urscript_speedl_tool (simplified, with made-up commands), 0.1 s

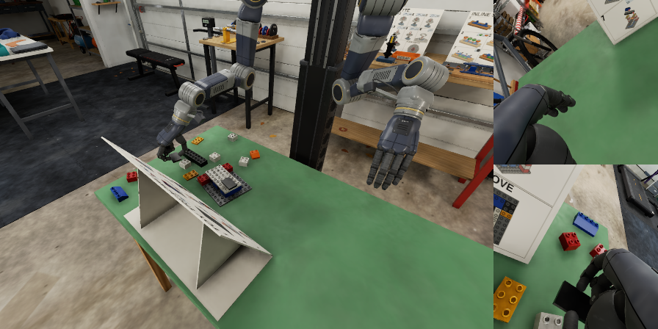R -274 516 672, 0 100 -2, -81 -1 -58, 16, tips 18 25 107, 17 67 108, 7 45 62, -10 42 56, -22 42 51. L 332 398 462, 0 100 0, 56 0 83, 96, tips 15 12 123, 21 -106 124, 4 -106 125, -13 -107 122, -28 -104 102. Base. Camera 563, -1 63 77, 100 2 0

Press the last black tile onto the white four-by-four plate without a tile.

right: speedl(in_tool([0.250, -0.131, -0.029, -0.02, 0.09, -0.09]), a=5)
right: rq_move(252)
right: set_thumb([0.000, 0.000, 0.000])
right: set_index([0.000, 0.000, 0.000])
right: set_middle([0.000, 0.000, 0.000])
right: set_ring([0.000, 0.000, 0.000])
right: set_little([0.000, 0.000, 0.000])
left: speedl(in_tool([-0.004, 0.001, 0.001, 0.00, 0.00, 0.00]), a=5)
left: rq_move(0)
left: set_thumb([0.000, 0.000, 0.000])
left: set_index([0.000, 0.000, 0.000])
left: set_middle([0.000, 0.000, 0.000])
left: set_ring([0.000, 0.000, 0.000])
left: set_little([0.000, 0.000, 0.000])
set_base([0.000, 0.000, 0.00])
